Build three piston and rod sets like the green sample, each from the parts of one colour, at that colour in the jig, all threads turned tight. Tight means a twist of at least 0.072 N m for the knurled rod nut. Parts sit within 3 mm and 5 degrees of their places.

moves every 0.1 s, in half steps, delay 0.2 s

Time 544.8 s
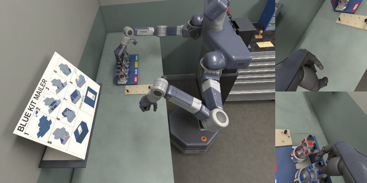C551 R448731522498600500426498432000t503538625i527558626m507545574r491541565l479540559e533703573 L500710387523597489586474457012t515473624i515435625m507457574r490460566l478461560e573687351

Rt506503500
hold
Rt507503499i497496498
Rt508503499i496496498
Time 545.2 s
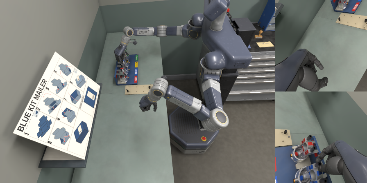C551 R448731522498600500426498432000t506540625i523557626m507545574r491541565l479540559e533703573 L500710387523597489586474457012t515473624i515435625m507457574r490460566l478461560e573687351

Rt509504498i496496498
Rt509505498i496495498
hold
Rt507507498
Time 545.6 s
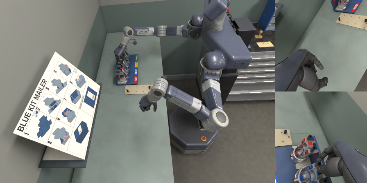C551 R448731522498600500426498432000t509538625i519558626m507545574r491541565l479540559e533703573 L500710387523597489586474457012t515473624i515435625m507457574r490460566l478461560e573687351

Rt504499500i499502500
Rt503496500i499505500
Rt502495500i499505500
Rt497497500i503504500
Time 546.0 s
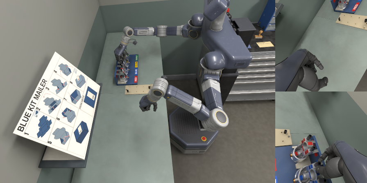C551 R448731522498600500426498432001t514536625i516560626m507545574r491541565l479540559e533703573 L500710387523597489586474457012t515473624i515435625m507457574r490460566l478461560e573687351

Rt491500500i508500500
Rt488505500i511496500
Rt490506500i510494500
Rt497507499i504494499
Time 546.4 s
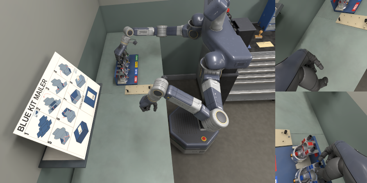C551 R448731522498600500426498432008t512532625i519564626m507545574r491541565l479540559e533703573 L500710387523597489586474457012t515473624i515435625m507457574r490460566l478461560e573687351

Rt503508499i498493499
Rt507509499i495492498
Rt507505500
Ri497496499
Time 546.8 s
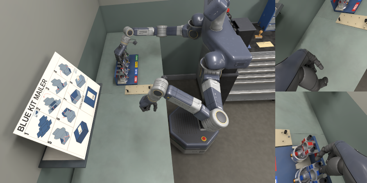C551 R448731522498600500426498432000t504540625i527557625m507545574r491541565l479540559e533703573 L500710387523597489586474457012t515473624i515435625m507457574r490460566l478461560e573687351

Rt506503500i497497499
Rt506503499i496497499
Rt507503498i496496498
Rt509503498i496496498
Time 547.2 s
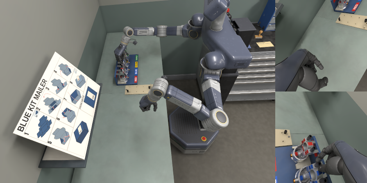C551 R448731522498600500426498432000t506540625i524557626m507545574r491541565l479540559e533703573 L500710387523597489586474457012t515473624i515435625m507457574r490460566l478461560e573687351

Rt509504498i496496498
Rt509505498
Ri498495498
Rt505499500i498502500
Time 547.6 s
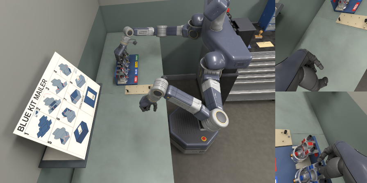C551 R448731522498600500426498432000t509537624i519558626m507545574r491541565l479540559e533703573 L500710387523597489586474457012t515473624i515435625m507457574r490460566l478461560e573687351

Rt505496500i499504500
R504498499t504494500i499506500
Rt500496500i501504500
Rt493499500i506501500
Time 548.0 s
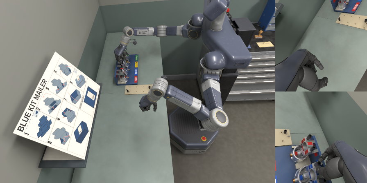C551 R448731522498600500426498432003t514535624i516561625m507545574r491541565l479540559e533703574 L500710387523597489586474457012t515473624i515435625m507457574r490460566l478461560e573687351

Rt489503500i510497500
Rt489506500i511495500
Rt494507500i506494500
Rt500508500i500493499
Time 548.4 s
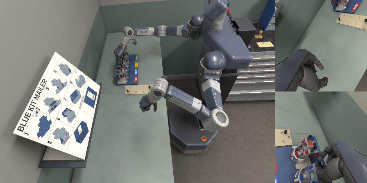C551 R448731522498600500426498432007t509532624i521563626m507545574r491541565l479540559e533703573 L500710387523597489586474457012t515473624i515435625m507457574r490460566l478461560e573687351

Rt505508500i496492499
Rt507507499i496493498
Rt506503500i497496499
Rt506502500i497497499
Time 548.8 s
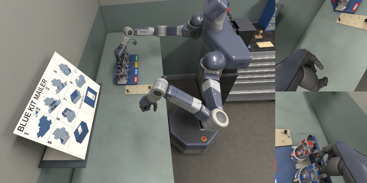C551 R448731522498600500426498432000t505541625i526556625m507545574r491541565l479540559e533703573 L500710387523597489586474457012t515473624i515435625m507457574r490460566l478461560e573687351

Rt507502500i497497499
Ri496497498
Rt509503499i496497498
Rt510503498i496496498
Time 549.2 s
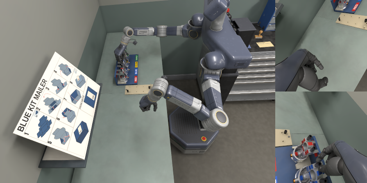C551 R448731522498600500426498432000t506540625i523557626m507545574r491541565l479540559e533703573 L500710387523597489586474457012t515473624i515435625m507457574r490460566l478461560e573687351

Rt510504498i496496498
Ri497495499
Rt508504499
Rt505501500i500497499
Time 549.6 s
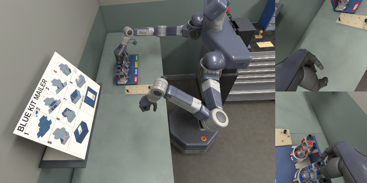C551 R447731523498600500426498432000t510539624i517558625m507545574r491541565l479540559e533703573 L500710387524597489586474457012t515473624i515435625m507457574r490460566l478461560e573687351

Rt505496501i500503500
Rt504492501i499506500
Ri499506500
hold
